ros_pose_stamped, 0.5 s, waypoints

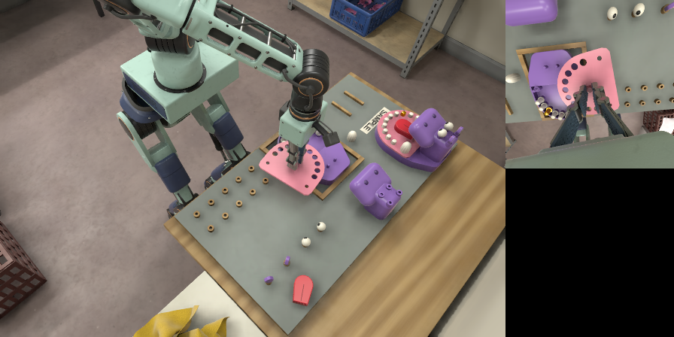R 455 18 97, 0 0 -100, 16 -99 0, 13. Base. Camera 741 -418 865, -38 38 -85, 70 71 0
pose: {position: {x: 0.4553, y: 0.0176, z: 0.0967}, orientation: {x: 0.997, y: 0.079, z: 0.001, w: 0.000}}
gripper: {position: 0.0128}
base: {forward: 0.0000, left: 0.0000, turn_left: 0.000}

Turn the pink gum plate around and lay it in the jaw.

pose: {position: {x: 0.4287, y: 0.0777, z: 0.0979}, orientation: {x: 0.838, y: 0.545, z: -0.001, w: -0.002}}
gripper: {position: 0.0000}
base: {forward: -0.0001, left: -0.0001, turn_left: 0.000}
